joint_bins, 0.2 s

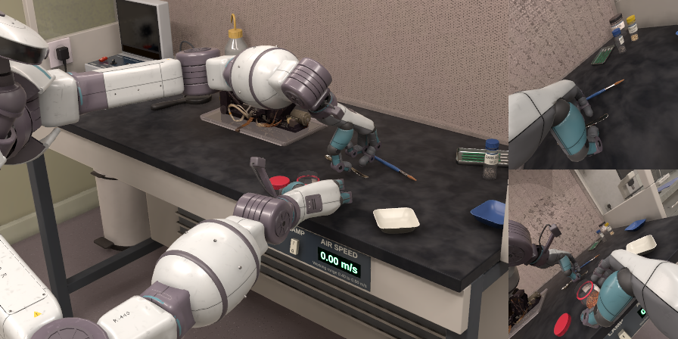R joints 104 49 -72 111 -105 23 -102, 760 40 37, -13 92 -37, 99 14 0, 68, tips 22 14 153, 30 103 155, 6 103 155. L joints 122 40 -78 97 51 -101 87, 862 199 14, -1 0 -100, -79 -61 1, 12, tips 24 -35 133, 26 -82 135, 9 -54 93. Torso joints 276. Camera 749 -1368 744, -7 91 -42, 100 5 -5

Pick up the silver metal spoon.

127 126 128 128 124 128 131 151 128 128 128 128 128 128 128 128 128 127 128 128 128 127 129 128 27 128 128 128 128 128 128 128 128 128 128
